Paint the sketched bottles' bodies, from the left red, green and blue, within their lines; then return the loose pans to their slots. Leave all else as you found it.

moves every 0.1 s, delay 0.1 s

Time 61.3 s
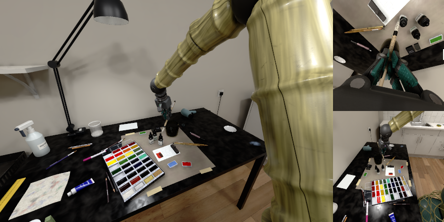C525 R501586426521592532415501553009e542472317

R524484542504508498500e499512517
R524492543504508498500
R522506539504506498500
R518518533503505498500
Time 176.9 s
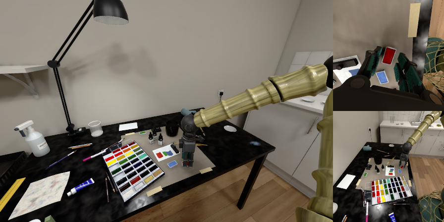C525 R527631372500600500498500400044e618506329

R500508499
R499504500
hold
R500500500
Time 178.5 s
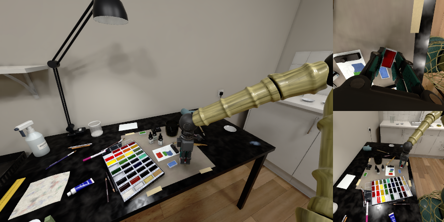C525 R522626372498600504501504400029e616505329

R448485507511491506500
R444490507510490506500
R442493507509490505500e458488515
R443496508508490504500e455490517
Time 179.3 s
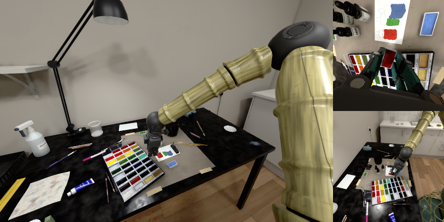C525 R475619379484595526527529408029e582494339

R443502507503491498500e448504515
R443503507502491497500e448508516
R443505507501491496500e449512516
R444505507499490496500
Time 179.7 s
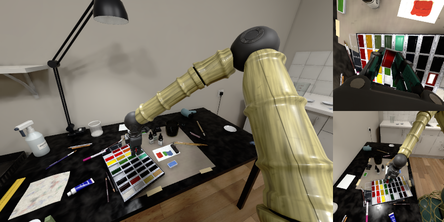C525 R451620382485595527540531414029e559496345

R444506507498490495500
R444506507497491494500e450524516
R445507506496491493500e450528516
R450507505495492493500e454529513
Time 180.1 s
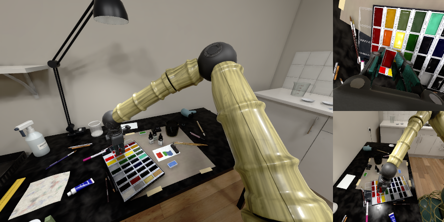C525 R428622385490597521555523419029e537504352

R458507504495493494500
R470506503496495496500
R481505503497496497500
R489504502
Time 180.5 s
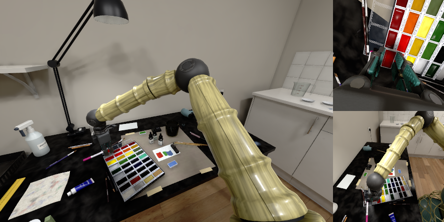C525 R412624386497599514564513424029e520515356

R494503501499499500500
R497501500
R500500500500500500500
hold
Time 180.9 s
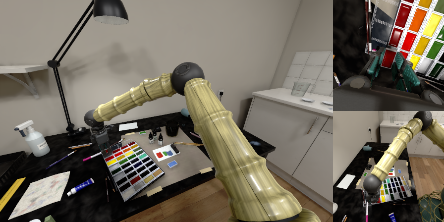C525 R409626387497599512565511425029e517518357

R500500499
hold
R501502501
R502505502
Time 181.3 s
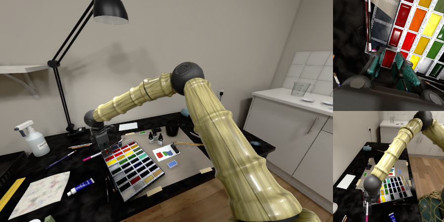C525 R409626387498599512565511425029e516518357

R502507501
R501506500
R500505500
R500505500
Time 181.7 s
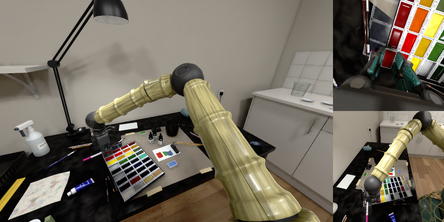C525 R410628387498599512565511425029e516519357

R500504498
R499501497
R499500498499500499500
R500501500497500499500
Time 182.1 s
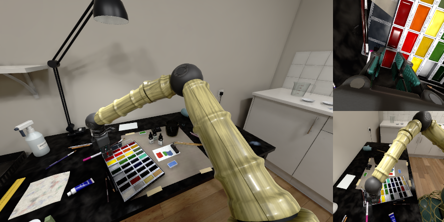C525 R409630387498599512565511425029e516519357

R500502501496500499500
hold
R500501500
R500500500500500500510
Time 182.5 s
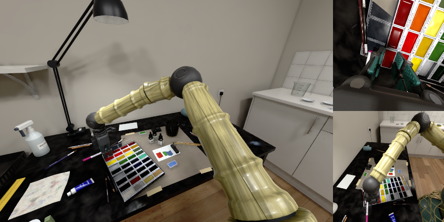C525 R410630387499600508565507424029e515521358

R500500500500500500506
hold
hold
hold
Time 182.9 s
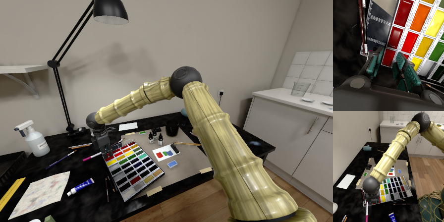C525 R410630387499600508565507424035e515521359

hold
hold
R500493500e504499501
R501486501
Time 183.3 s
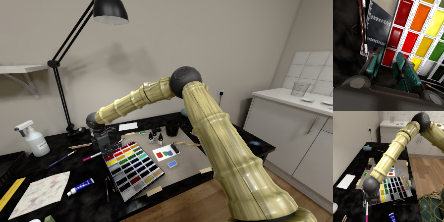C525 R410630387499600508565507424035e515521359

R505484507503501503500
R509487514506502506509
R515490523509504509500
R521492532511505511500e530486498
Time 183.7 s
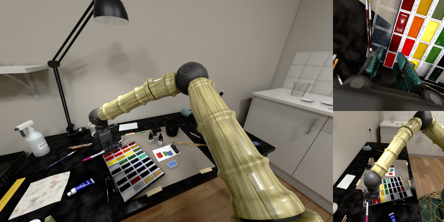C525 R412624391493599514563515424043e520518358

R525493538510506511500e534489500
R528494541508507510500e533493501
R529496543506507508500e531499504
R530497543503507506500
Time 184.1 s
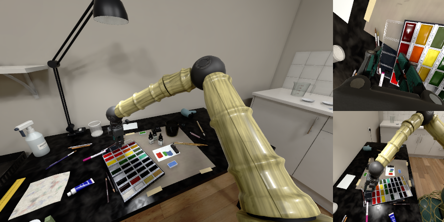C525 R423622408481594529551535421044e534513358

R530498544499507504500
R530499543495507501500
R530499543492507497500e516524514
R529500541489507495500e508527515
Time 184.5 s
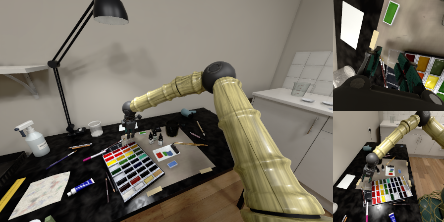C525 R436621426480594527542533415044e545518362

R527501538487507493500e498527514
R524500534487506492500e488525512
R519501527489505492500e483521509
R514500520491504492500e482519507
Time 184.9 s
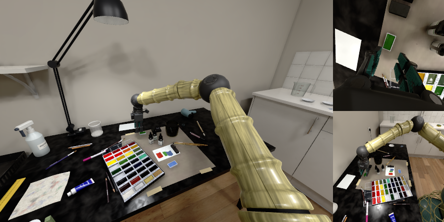C525 R448621442492599510536512407044e545529367

R509500512493502494500e485514505
R505500507496502496500
R503500504498501498500
R502499502499500499500
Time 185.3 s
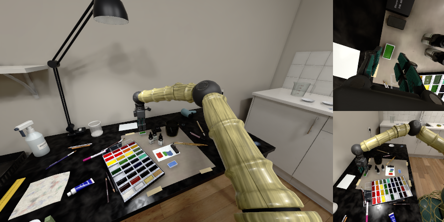C525 R451622447499600501533501406044e539535370

R501499501
hold
hold
R499507500
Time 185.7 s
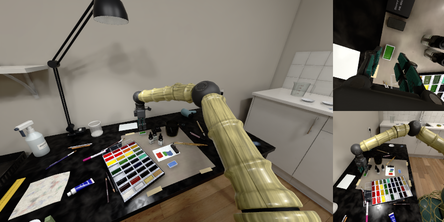C525 R452622448500600500533500406044e539536370

R499515500500501499500
R499522499
R500523499
R501519500
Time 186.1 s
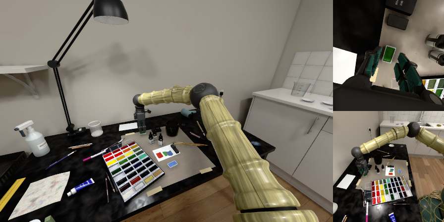C525 R451627448500600500532500405044e537538371

R500512500
R499507500
R500504500
R500502500
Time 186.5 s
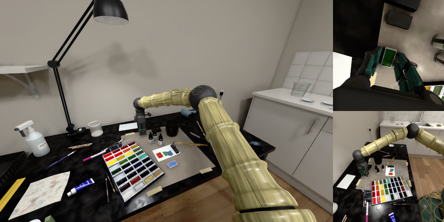C525 R451634448501600500532500405044e537541372

hold
hold
hold
R500500500500500500481
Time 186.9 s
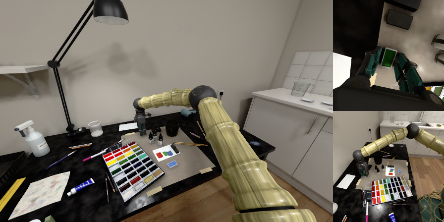C525 R451634448500600500532500405044e537541372

hold
hold
hold
R500495499
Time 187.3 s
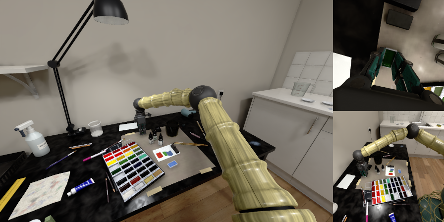C525 R451634448500600500532500405029e537541372

R500487498501500500496
R497481492503499502500e513486495
R494478481507497505500
R491480469510495508500
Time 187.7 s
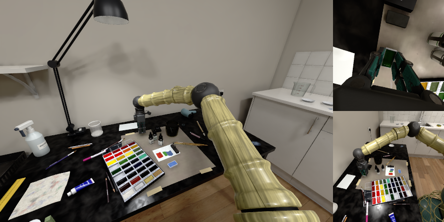C525 R451628445498600503533504406029e539538371

R488483460513494509500
R485488454513494508500e524465483
R485491450511494507500
R485494450509493505500
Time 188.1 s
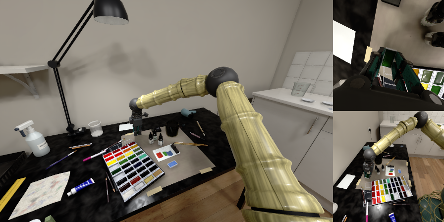C525 R445622428485597522539526412029e550522364

R485496449508493503500
R484498449506494501500e492474483
R485500449503494499500
R485501450500494497500
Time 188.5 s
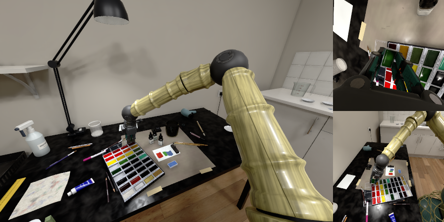C525 R439621406479593531546537419029e550509356

R485502449498494495500e481487490
R485502449496494493500e480492493
R486504449494494491500e478497496
R487505453492494490500e478502499
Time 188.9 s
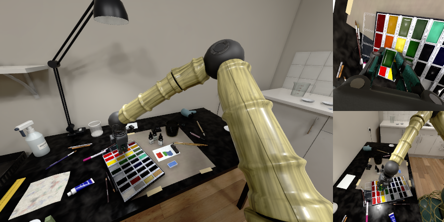C525 R433622384484595526556531423029e542502351

R489506460492495490500e479505502
R491505470493496492500
R494504480494497495500
R497503488496499497500
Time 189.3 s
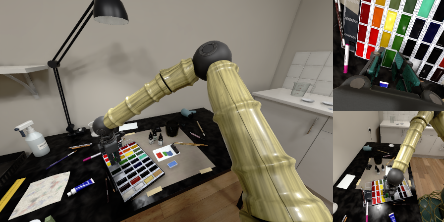C525 R428624368495599516564515425029e533503351

R498503494498500498500
R499502497499500499500
R499501499
hold
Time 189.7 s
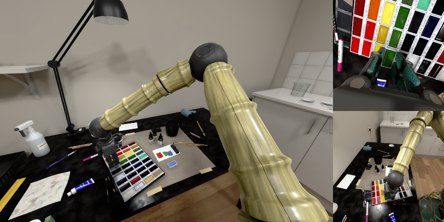C525 R428625366497599513565511425029e531505351

R500500500
hold
hold
hold
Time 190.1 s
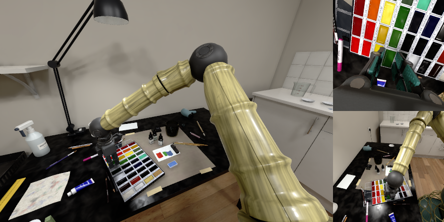C525 R428625366497599513565512425029e530505351

R500500500
hold
hold
R500506500
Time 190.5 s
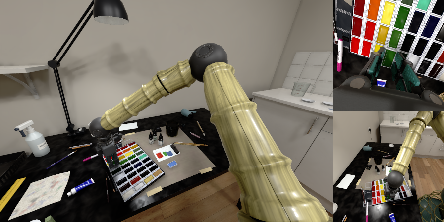C525 R428625366497599513565512425029e530505351

R500512500499500501500
R500512500
R500508500
R499503498
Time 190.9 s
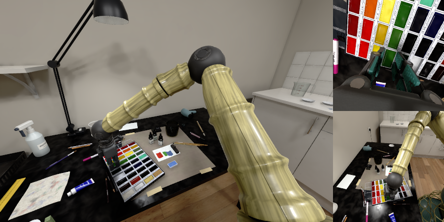C525 R428629366496599512565511424029e530506352

R499501497
R499501498499500499500
R500501500497500499500
R500502501495500499500
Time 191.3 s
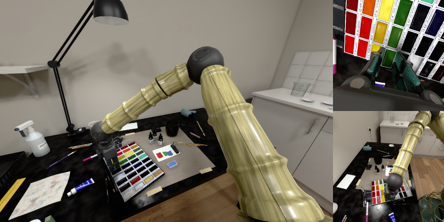C525 R427630365497599511565510424029e529507353

R500503501494500499500
R500502501496500499500
R499500500499500499510
R500500499500500500506e501503502
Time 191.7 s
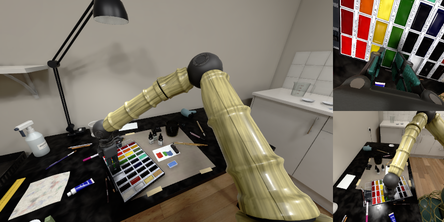C525 R427631366499600504565504424030e530511355

hold
hold
hold
hold
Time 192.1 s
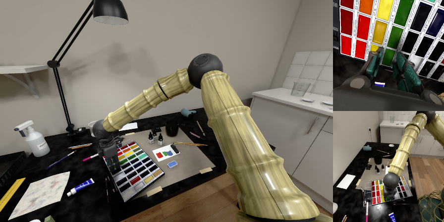C525 R427631366498600504565504424035e530512356

hold
R500492500
R502484500501500500500
R512482501504500503500
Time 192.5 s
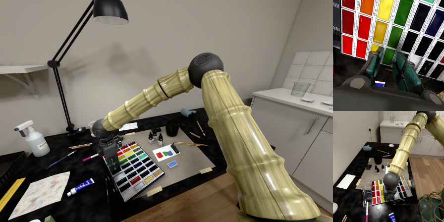C525 R428629366498600504565504424035e531511356

R525486503507501506509e531479489
R540489505510502508500e543475485
R550491505511503509500e550473480
R555493504510503508500e553476479
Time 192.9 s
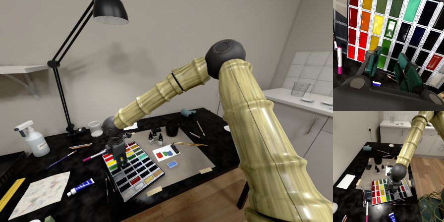C525 R440623367489598516562519424044e543502351

R556495504507503506500e553483481
R556497504503503503500e554491485
R556497505500503501500e556498487
R556497505498504499500e557504489
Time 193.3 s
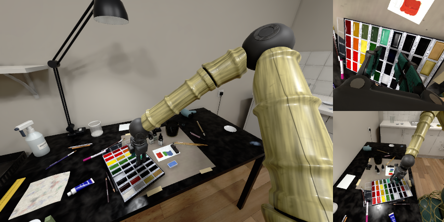C525 R464621369482595525557531423044e566495343

R557498504495504497500e556510491
R557499504492503494500e554514492
R556500504489503493500e548517493
R550500504488503492500e538516494
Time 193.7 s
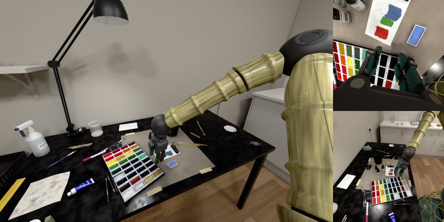C525 R488621371487598518554522419044e591498339

R542500503488503491500e526514497
R529500502490502492500
R518500501493501494500
R510500501496501496500
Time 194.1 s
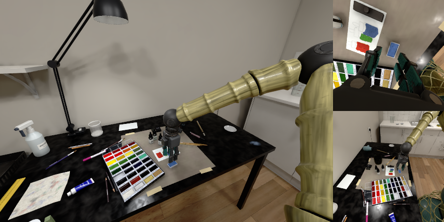C525 R504621372497600503552504415044e605504337

R505500500
R502500500499500499500
R501499500
hold
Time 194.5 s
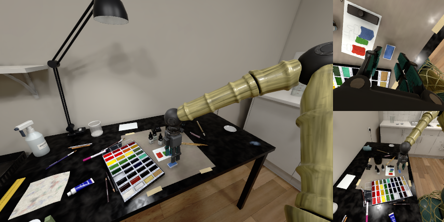C525 R507621372500600500552500415044e606505337

hold
R499500500
hold
R499500500
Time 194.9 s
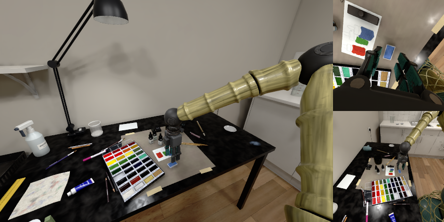C525 R507621372500600500552500415044e606505337

R499500500
hold
hold
hold
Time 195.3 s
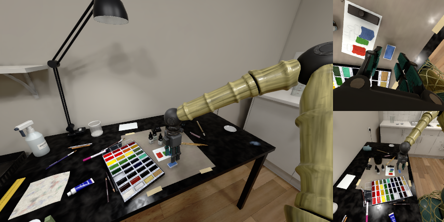C525 R507621372500600500552500415044e605505337

R500507499
R500515499
R501522499
R501523499e494507510
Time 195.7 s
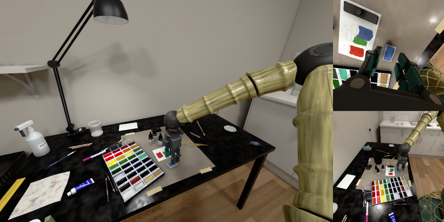C525 R507625372500600500552500415044e604506338

R501519499e495507509
R500513499e496505506
R500508499e497503503
R500504499e498502502
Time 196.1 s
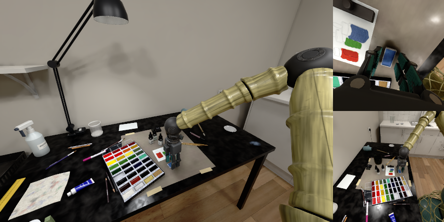C525 R507633371500600500552500415044e602508342

R499502500e499501502
Re499501501
hold
hold
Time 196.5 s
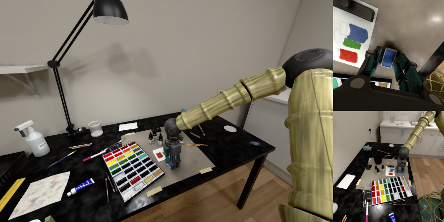C525 R507634371500600500552500415044e602509342

hold
hold
R500499499
R501499499
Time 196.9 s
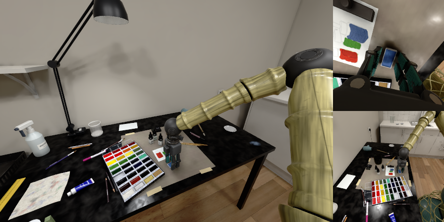C525 R507634371500600500552500415044e602509342

hold
hold
hold
R499500500
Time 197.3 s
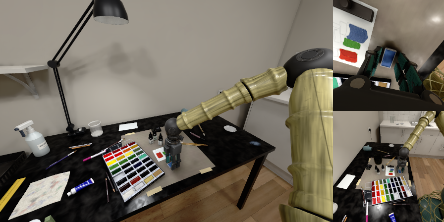C525 R507634371500600500552500415044e602509342

R499501501500501499481
hold
R499500500500500500500
hold
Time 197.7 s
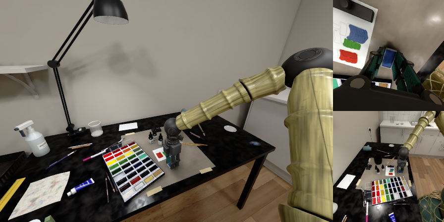C525 R507634372501600500551500414029e601508342

R500498500
R498491500
R495482498502499501496
R482477495506499504500e500488490
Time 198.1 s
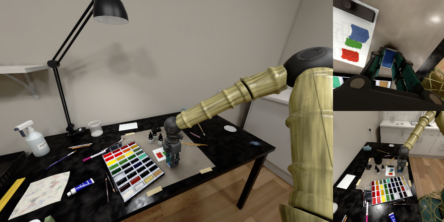C525 R506631371500600500552500414029e601508342

R468476491510498507500e492484491
R456482488512497508500e477479494
R449487486513496508500e464476496
R446493485511496507500e454477500
